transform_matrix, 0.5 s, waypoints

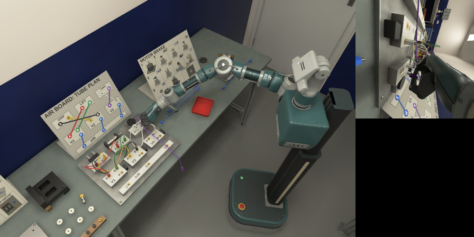R 813 -44 904, 85 0 -53, 0 100 0, 2, tips 18 34 107, 19 56 108, 7 45 62, -10 43 56, -22 41 51. Base. Camera 472 842 2100, 9 -61 -79, -99 -15 0
matrix: -0.534 -0.004 0.845 0.813 -0.001 1.000 0.004 -0.044 -0.845 0.001 -0.534 0.904; gripper: 0.002; thumb: 0.018 0.034 0.107; index: 0.019 0.056 0.108; middle: 0.007 0.045 0.062; ring: -0.010 0.043 0.056; little: -0.022 0.041 0.051
base: 0.000 0.000 0.000

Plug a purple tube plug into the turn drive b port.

matrix: -0.480 -0.005 0.877 0.819 -0.007 1.000 0.002 -0.044 -0.877 -0.006 -0.480 0.885; gripper: 0.000; thumb: 0.018 0.041 0.103; index: 0.020 0.048 0.104; ring: -0.011 0.043 0.056; little: -0.021 0.041 0.051
